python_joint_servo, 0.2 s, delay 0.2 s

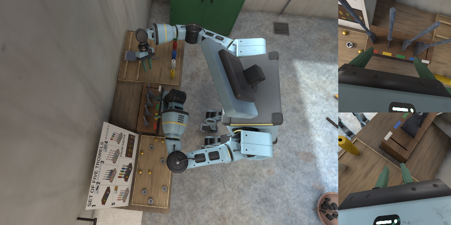R joints 102 33 -68 54 110 -95 60, 606 -226 131, -21 57 -79, 66 68 32, 32. L joints 115 23 -84 113 -118 95 88, 510 47 188, 50 0 -87, 0 -100 1, 110. Torso joints 421. Base. Camera 425 428 1282, 1 -31 -95, -99 -11 2
right.servo_j([1.783, 0.579, -1.192, 0.938, 1.922, -1.665, 1.044])
right.gripper.move(0.032)
left.servo_j([2.003, 0.399, -1.458, 1.972, -2.054, 1.660, 1.528])
left.gripper.move(0.110)
torso.move(0.421)
base.move(0.000, 0.000, 0.000)

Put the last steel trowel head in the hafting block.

right.servo_j([1.829, 0.613, -1.277, 0.963, 1.781, -1.630, 0.824])
left.servo_j([2.001, 0.399, -1.460, 1.971, -2.056, 1.658, 1.528])
torso.move(0.422)
